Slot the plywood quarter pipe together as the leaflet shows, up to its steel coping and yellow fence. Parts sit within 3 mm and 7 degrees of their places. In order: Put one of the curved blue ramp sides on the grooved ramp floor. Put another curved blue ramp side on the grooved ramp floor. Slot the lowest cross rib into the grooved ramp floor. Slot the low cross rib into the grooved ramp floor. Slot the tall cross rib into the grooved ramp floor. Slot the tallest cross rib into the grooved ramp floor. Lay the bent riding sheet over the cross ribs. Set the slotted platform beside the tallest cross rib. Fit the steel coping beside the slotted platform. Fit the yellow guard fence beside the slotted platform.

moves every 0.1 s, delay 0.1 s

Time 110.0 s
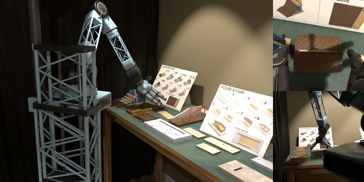C514 R527647777548579538562500422152t500407676i530624657m500591678r470624657e433493747

R501512501495500506500
R502515500494500508500
R501514500495499506500
R500511500497499504500
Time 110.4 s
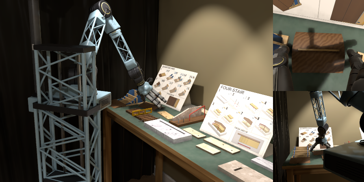C514 R527652777542584533562499422152t500407676i530625657m500591678r470624657e442492745

R499507501
R501504500
hold
hold
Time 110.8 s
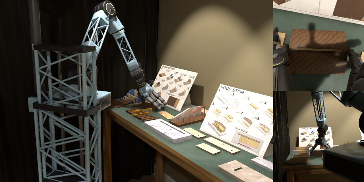C514 R527655777539587531563499422152t500407676i530625657m500591678r470624657e446493744

hold
R500500500t500503501i500499501m500494502r500499501
Rt500505502i500494505m500493503r500495504
R500498500i500493506m500493503r500493506e497499500
R500494500i500492506r500493506e497496497
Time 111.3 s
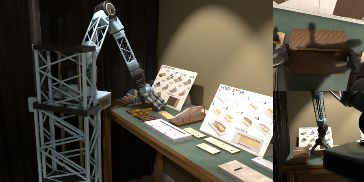C514 R527655777539587531563500422152t500408676i530623658m500590678r470623658e447493744

R500491500i500492506r500493505
R500490500i500492506m500494502r500492506
R500493500i500494505r500492505
Ri500494504r500494504
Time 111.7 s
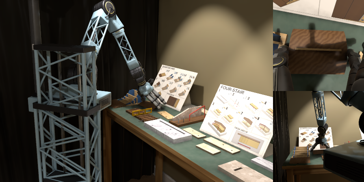C514 R527652777539587531563500422152t500408676i530614665m500590679r470614665e446490742

Ri500495503r500495503
R500499500
hold
R500498500499499501500
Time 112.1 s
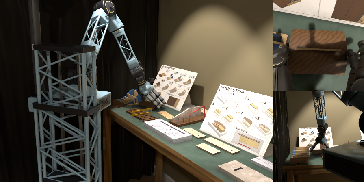C514 R527652777539587531563500422152t500408676i530607670m500589679r470608669e446489741

R500495500498498502500
R501492499497497503500
R499492499497497503500
R500492500498497503500e518489479
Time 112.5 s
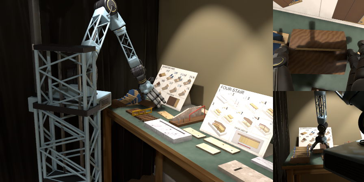C514 R527650777537588530565499424152t500408676i530607670m500589679r470607669e450486736

R500492501498497502500e518490479
R500493500497496502500e525490475
R500494499497496503500
R501492500498497503500
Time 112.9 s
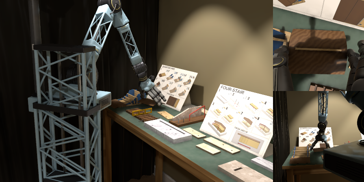C514 R527647777533590528568498427152t500408676i530607670m500589679r470607669e458482727

R501491500498497503500
R500492500498497502500
R500493499498497502500
R499493501498496503500
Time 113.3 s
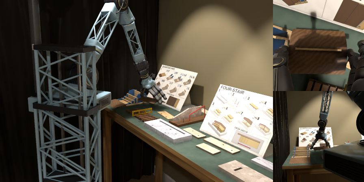C514 R527643777529592527571498430152t500408676i530607670m500589679r470607669e468479715

R500493500498497503500
R501493499498497503500
R499493501497497503500
R500493501497497502500
